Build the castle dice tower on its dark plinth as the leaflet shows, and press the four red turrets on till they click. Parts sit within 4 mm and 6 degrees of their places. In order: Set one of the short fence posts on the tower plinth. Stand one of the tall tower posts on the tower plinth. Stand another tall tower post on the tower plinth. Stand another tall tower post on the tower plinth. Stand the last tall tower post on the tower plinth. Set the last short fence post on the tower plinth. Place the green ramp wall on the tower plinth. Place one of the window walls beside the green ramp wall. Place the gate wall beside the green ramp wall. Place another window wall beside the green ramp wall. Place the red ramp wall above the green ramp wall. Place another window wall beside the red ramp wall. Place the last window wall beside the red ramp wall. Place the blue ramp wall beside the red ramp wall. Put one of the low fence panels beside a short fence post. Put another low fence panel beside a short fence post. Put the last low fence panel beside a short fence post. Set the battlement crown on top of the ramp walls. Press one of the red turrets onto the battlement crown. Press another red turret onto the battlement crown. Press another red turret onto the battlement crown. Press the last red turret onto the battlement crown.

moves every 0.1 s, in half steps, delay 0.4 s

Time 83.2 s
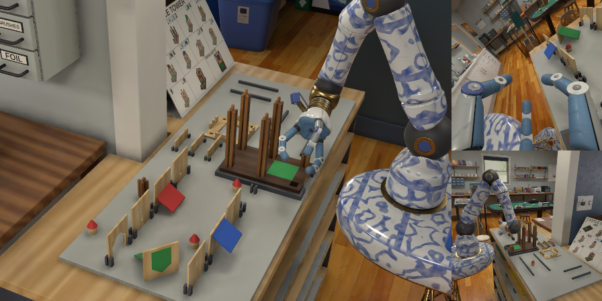C534 R550704543466528410470587539057t500464647i531518647m468518647e587613570

B498543499
B498538499
B498533499
B498528499
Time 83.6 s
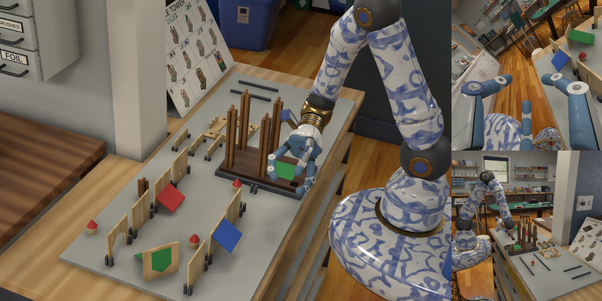C534 R543704523466528411470587539057t500464647i531518647m468518647e579613550

B499523499
B499518500
B500512500
hold
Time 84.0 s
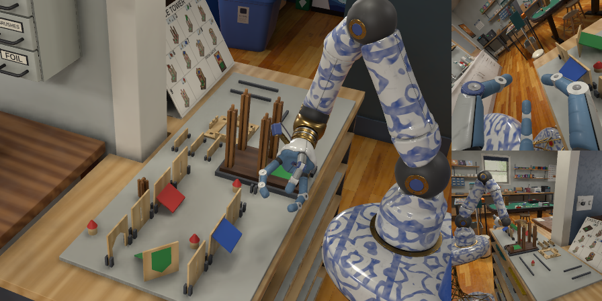C534 R537704509465528411470587539057t500464647i531518647m468518647e574613535

hold
hold
hold
hold
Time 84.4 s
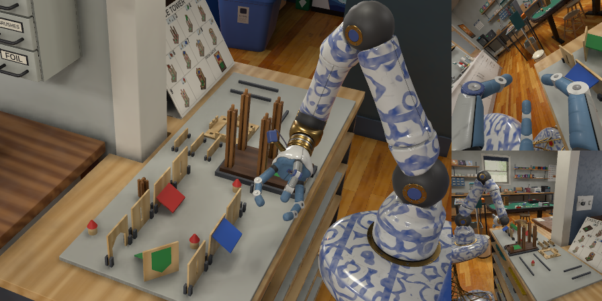C534 R534704503465528411470587539057t500464647i531518647m468518647e571613527

hold
R480482514508500501500
R456468529517498500500
R429468545527496501500
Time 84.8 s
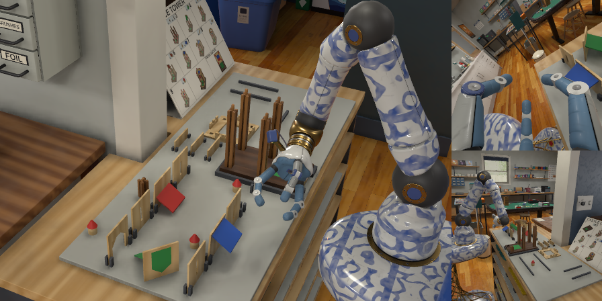C534 R534704503465528411470587539057t500464647i531518647m468518647e571613527

R410478557533494501500
R401490564542494500500
R399496564549492500500
R397502563551490501500
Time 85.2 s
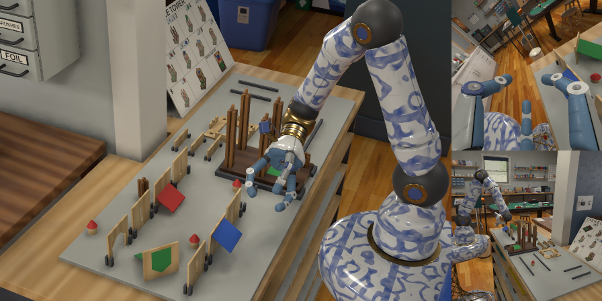C534 R528700507466536413470584546057t500464647i531518647m468518647e573610525

R397508563553486500500
R397514563556484499500
R397516561556484497500
R397522561555484494500e426548482
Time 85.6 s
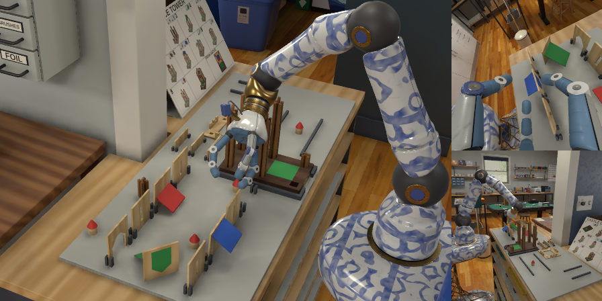C534 R508699521472561426466566567057t500464647i531518647m468518647e572611522

R400528560553482494500
R400534560552480491500
R404540559548482492500
R410552557542484490500
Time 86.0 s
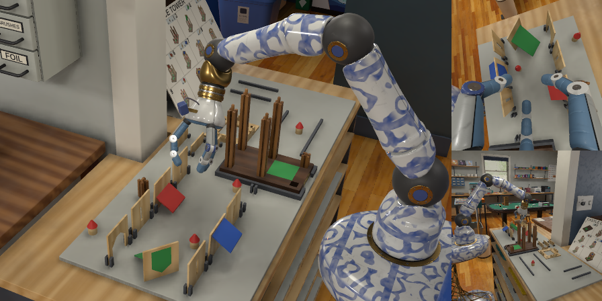C534 R487703535482586452457537582057t500464647i531518647m468518647e560617520

R416562551538484490500
R438568537528488493500
R463562525518492496500
R485538514511496498500
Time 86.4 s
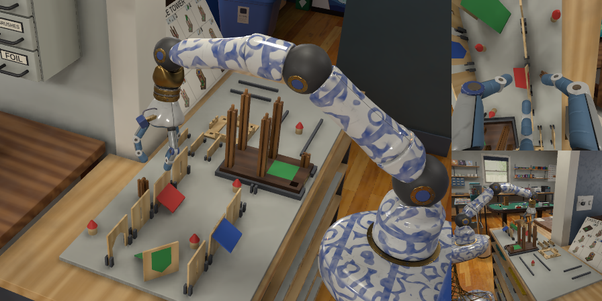C534 R467710549493598482447512584057t500464647i531518647m468518647e542632519

R494516504
hold
R502500501
Rt500497500i492495500m508496500
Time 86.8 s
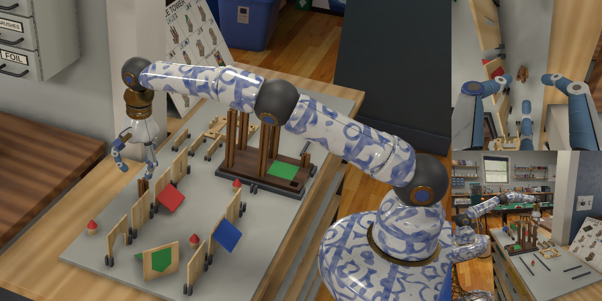C534 R456723556500600499441501581057t500464647i531518647m468518647e530653522

Ri495496502m506497502
Ri495496502m506497502
Ri495497501m506497501
Ri494497501m506497501
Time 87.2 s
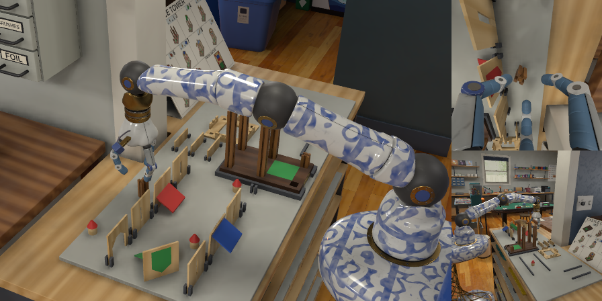C534 R455724556500600501441499581056t500464647i531518647m468518647e529655522

Ri494497501m506497501
Ri494497501m506497501
Ri493496500m507496500
Ri492495499m508495499
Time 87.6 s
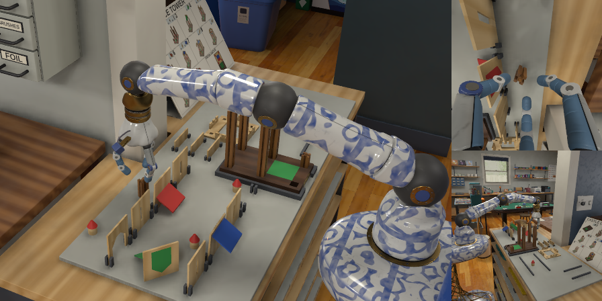C534 R455724556500600501441499581047t500461647i524514648m476514648e529655522

Ri491495498m509495498
Ri491495497m509495497
hold
hold
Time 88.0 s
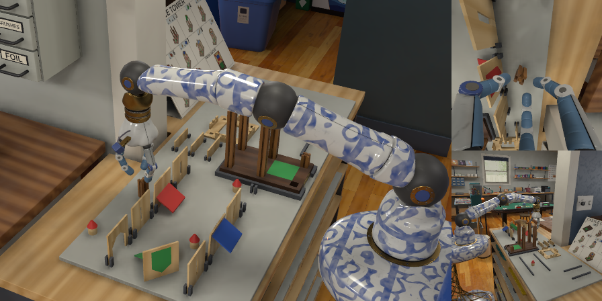C534 R455724556500600501441499581036t500461647i517510649m483510649e529655522

R499518504498496499500
R498536506499494497500
R498542506
R499536502500498500500
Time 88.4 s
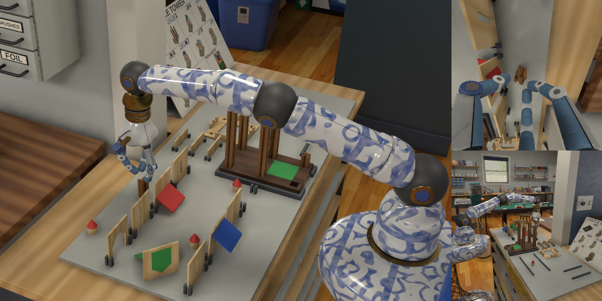C534 R455724556500600501441499581022t500461646i508505647m492505647e529655522

R500520500
hold
hold
hold
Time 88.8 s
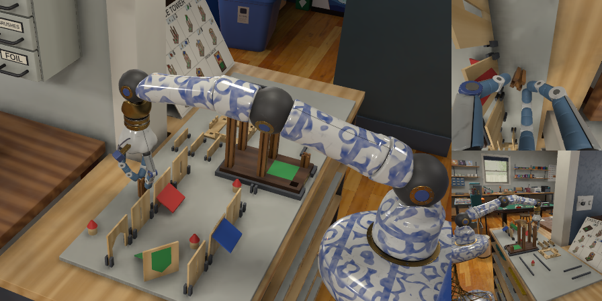C534 R455731557501600500439501579022t500461646i508504647m493504647e528659523

R503500497t500505500i496498500m504498500
R506500496
R504500495t500505500i496498500
Rt500505500
Rt500505500
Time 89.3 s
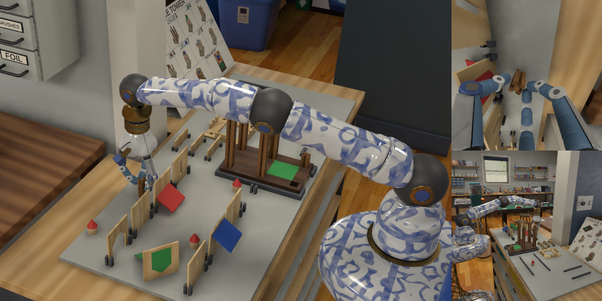C534 R455732557501600500438500579022t500461646i508504647m493504647e528659523

Rt500505500
Rt500501500
Rt500507498i488493493m512493493
Rt500514494i479488485m521488485
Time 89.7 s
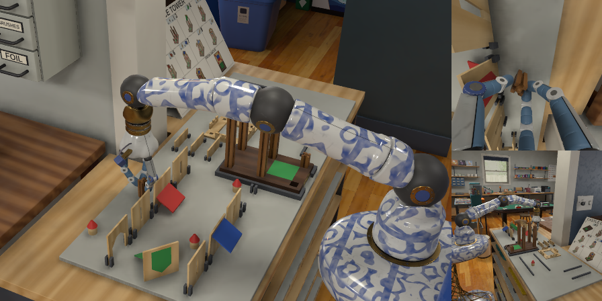C534 R456733556501600500438501579016t500467647i507503648m493503648e528658522

R502496501t500520492i473485479m527485479
R502486501
R500474500
R500460500
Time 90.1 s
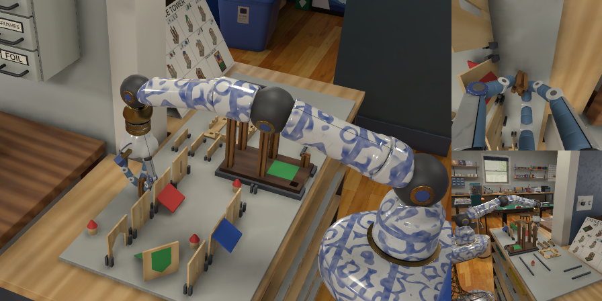C534 R456733556501600500438500579013t500470647i506503648m494503648e528658522

R502454501
R502468501
R500486500
hold
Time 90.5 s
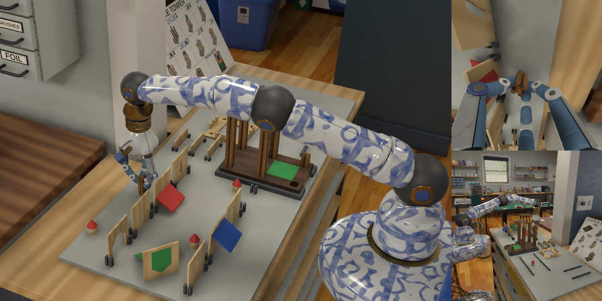C534 R456730556500600500438500579010t500471646i505501647m495501647e529657522

hold
R508468501500498500500
R521436501500496500500
R544412503500494500500
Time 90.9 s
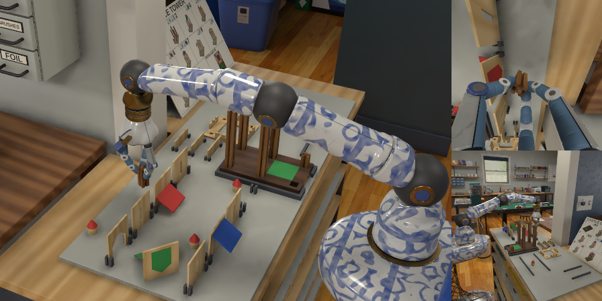C534 R456723557501600500438500579010t500471646i505501647m495501647e529655523

R562404505500492500500e541412474
R576404508500492500500
R584410509500490500500
R594418510501488498500
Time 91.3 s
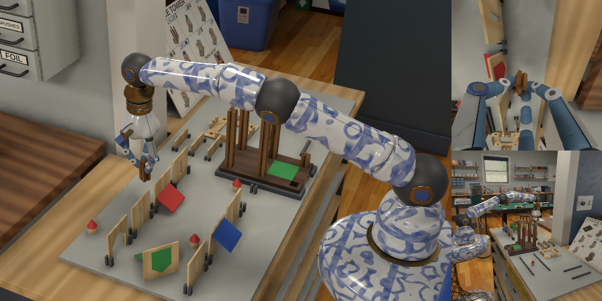C534 R458717557500600500437500578010t500471646i505501647m495501647e531651522

R600424510501488498500
R605432510501488498500
R609438511499486497500
R612446513499486497500
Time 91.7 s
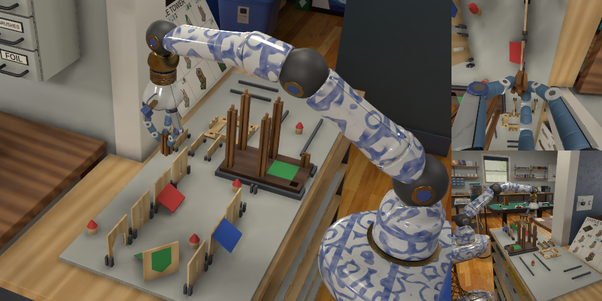C534 R472698558499600500433500574010t500471646i505501647m495501647e543631517

R616456514501486498500
R621470513501486498500
R623486512501486498500
R621508513501488498500
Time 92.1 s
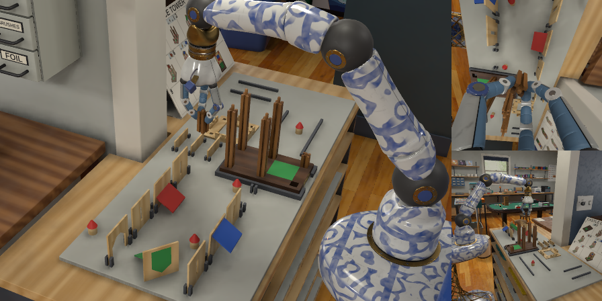C534 R494683560499600500426499567010t500471646i505501647m495501647e561615513

R617530512501488498500
R604556512501486498500
R590578511501486498500
R569596508501488498500
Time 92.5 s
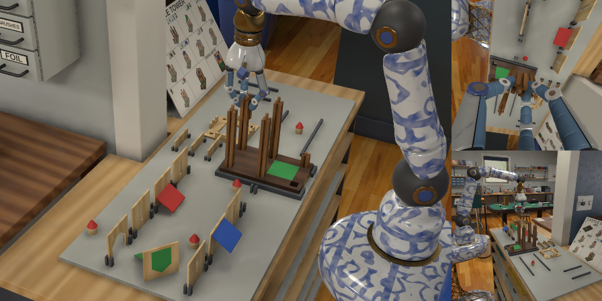C534 R518677562499600500419499559010t500471646i505501647m495501647e583605512

R553608506501490498500
R535614504501490498500
R522616504501492498500
R510600501500494500500
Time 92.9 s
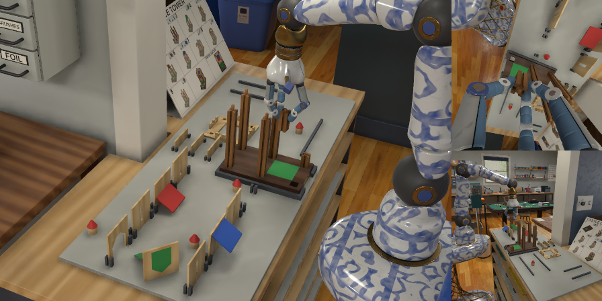C534 R540688565498600500414498551010t500471646i505501647m495501647e599602511

R506576502500496500500
R502542501
hold
hold
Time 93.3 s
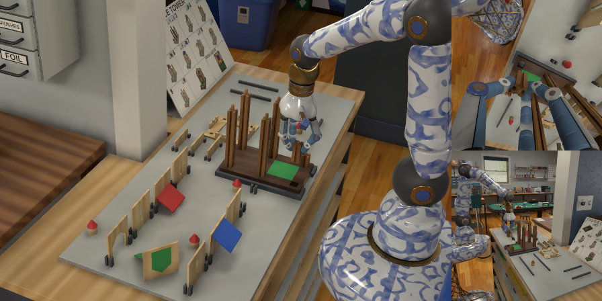C534 R549711565499600500411499545010t500471646i505501647m495501647e593603513

R500498500
hold
hold
hold
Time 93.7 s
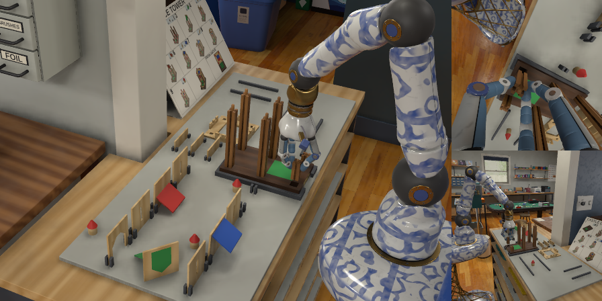C534 R550722566499600500410500543010t500471646i505501647m495501647e585605515

hold
hold
R498498499
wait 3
R498512499500498500500
R498522499
R498524499
R500518500
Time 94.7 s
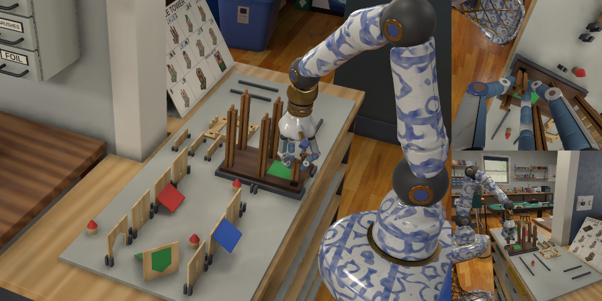C534 R550722565499600500410499543010t500471646i505501647m495501647e585605515

R500514500
R500512500e484506498
R500512500
R498512499
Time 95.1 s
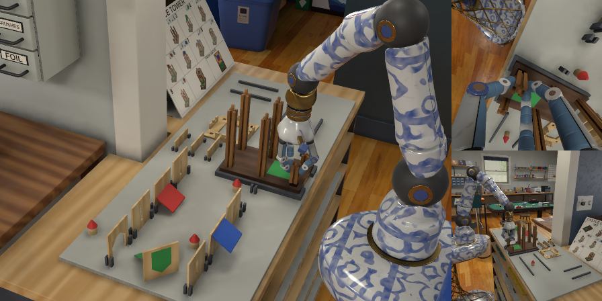C534 R549725565499600500409499542010t500471646i505501647m495501647e582606516

hold
R500502500
hold
hold
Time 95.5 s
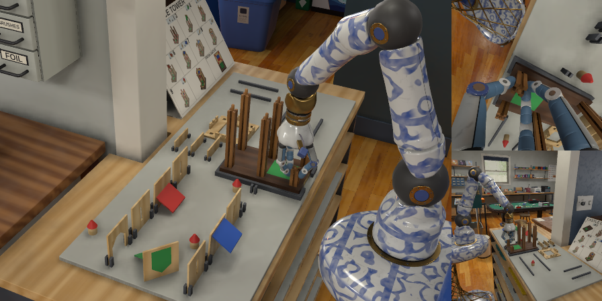C534 R549728565499600500409500542010t500471646i505501647m495501647e579607516

R500508500
R500516500
R499514502
hold
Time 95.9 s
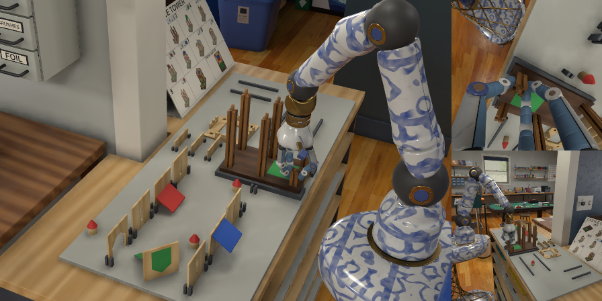C534 R549729565499600500409499542010t500471646i505501647m495501647e579607517

hold
R498500499t500514495i480490486m520490486
Rt500505499i493496496m507496496
Rt500499500i501500500m499500500
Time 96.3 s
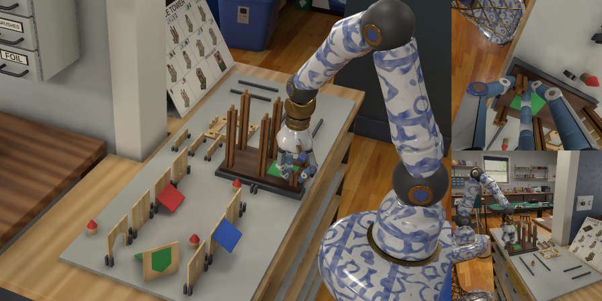C534 R550731565500600500409500542010t500471646i505501647m495501647e577608518

Rt500499500i501501500m499501500
Rt500499500i501501500m499501500
R500500500t500499499i501501499m499501499
Rt500495499i505503499m495503499
